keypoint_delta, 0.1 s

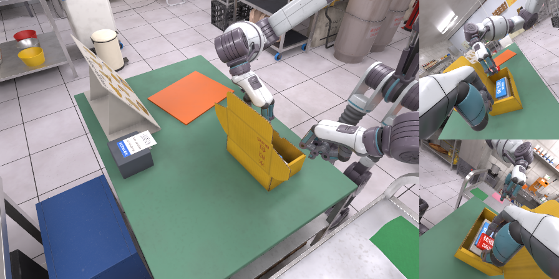R 145 602 661, 0 100 0, 58 0 -81, 40, tips 22 26 153, 30 86 154, 5 86 154. L 280 573 479, -21 97 12, 75 24 -62, 0, tips 30 -54 100, 26 -59 153, 9 -54 93. Base. Camera 731, -1 72 69, 100 1 0

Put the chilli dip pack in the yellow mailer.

R526503463510500486492499510t501518497i500489498m500493498 L500500500t500499499i500499500m500500500 B500500500
